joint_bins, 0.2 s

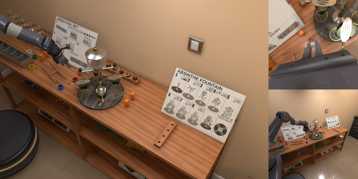R joints 60 61 54 22 46 127, 449 -548 181, 40 -15 -90, -34 -94 0, 15. Torso joints 582. Base. Camera -399 -1665 1290, 58 41 -71, 57 -82 0

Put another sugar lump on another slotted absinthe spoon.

139 141 107 119 125 159 25 128 128 128 128
